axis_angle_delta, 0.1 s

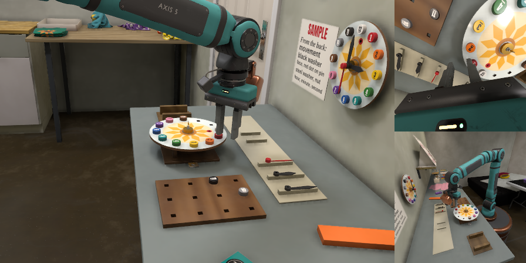R 605 165 80, 1 1 -100, -61 79 1, 30. Base. Camera 288 -531 414, 30 86 -41, 95 -31 5

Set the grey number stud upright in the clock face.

position: -0.9 -7.3 -1.4; rotation: -0.84 0.10 0.53 1.0
base: 0.0 0.0 0.0
